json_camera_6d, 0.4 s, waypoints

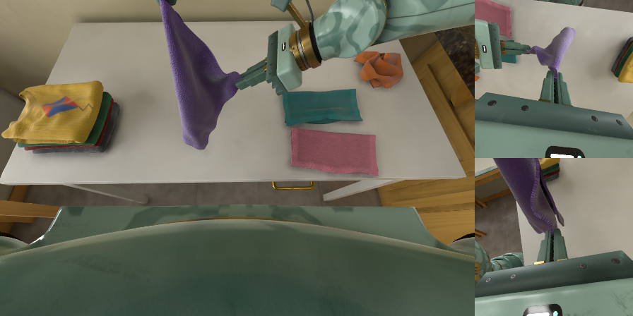R 12 -166 384, -77 15 62, 10 -93 35, 3. L -97 -224 237, 11 36 93, -99 -5 13, 4. Base. Head 0 69. Camera 1292, 0 -36 -93
{"right": {"position": [0.012, -0.166, 0.384], "rotation": [-0.624, -0.336, -0.706, 0.105, -0.930, 0.351], "gripper": 0.003}, "left": {"position": [-0.097, -0.224, 0.237], "rotation": [-0.098, 0.932, -0.348, -0.990, -0.054, 0.133], "gripper": 0.004}, "base": [0.000, 0.000, 0.000], "head": [0.002, 1.200]}

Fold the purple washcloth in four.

{"right": {"position": [0.030, -0.163, 0.370], "rotation": [-0.741, -0.294, -0.603, 0.087, -0.934, 0.348], "gripper": 0.000}, "left": {"position": [-0.103, -0.211, 0.249], "rotation": [0.194, 0.908, -0.372, -0.977, 0.213, 0.010], "gripper": 0.005}, "base": [0.000, 0.000, 0.000], "head": [0.001, 1.200]}
